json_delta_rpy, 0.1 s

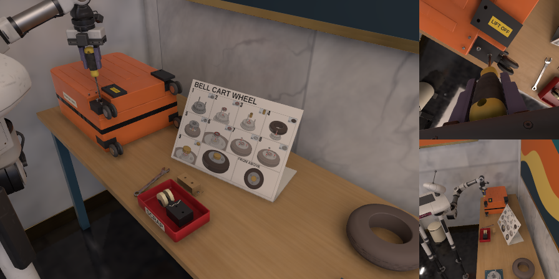R 742 96 342, 0 -1 -100, 29 -96 1, 33. Base. Camera -142 -635 745, 79 28 -55, 33 -94 0

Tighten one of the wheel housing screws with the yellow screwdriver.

{"arm": {"position": {"x": 0.9, "y": 0.5, "z": -0.1}, "rotation": {"roll": -0.1, "pitch": 0.0, "yaw": -12.9}, "grip": 0.01}}
